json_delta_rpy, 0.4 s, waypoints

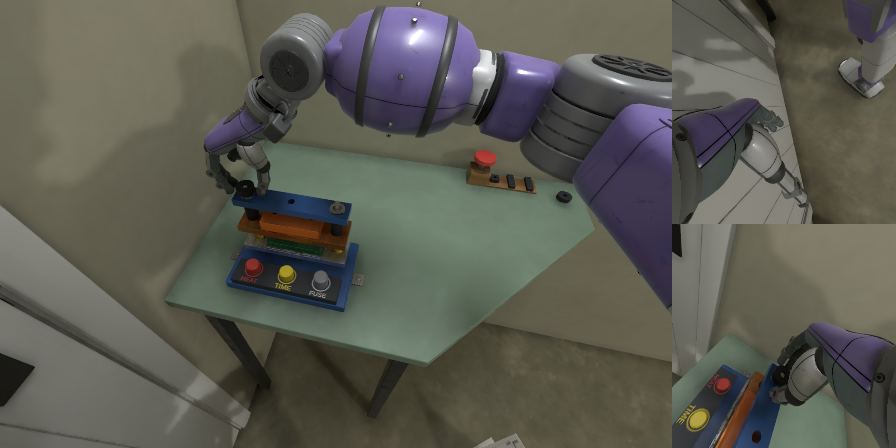R 543 50 975, 0 0 -100, 42 91 0, 36, tips 16 21 125, 24 72 125, 6 72 125, -10 40 66. L -34 331 404, -62 17 -76, -78 -7 62, 96, tips 15 12 123, 21 -106 124, 4 -106 125, -13 -107 122. Base. Head -12 50. Camera 162 -16 1308, 63 -13 -77, -21 -98 0

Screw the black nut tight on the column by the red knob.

{"right": {"position": {"x": 0.6, "y": 0.9, "z": -1.1}, "rotation": {"roll": 0.0, "pitch": 0.1, "yaw": 0.0}, "thumb": {"thumb_x": -0.3, "thumb_y": 0.3, "thumb_z": -0.2}, "index": {"index_x": 0.0, "index_y": 0.0, "index_z": 0.3}, "middle": {"middle_x": -0.3, "middle_y": -0.2, "middle_z": -0.1}, "ring": {"ring_x": 0.0, "ring_y": 0.0, "ring_z": 0.1}}, "left": {"position": {"x": 0.0, "y": -0.4, "z": 0.1}}, "base": {"forward": 0.1, "left": 0.1, "turn_left": 0.0}}
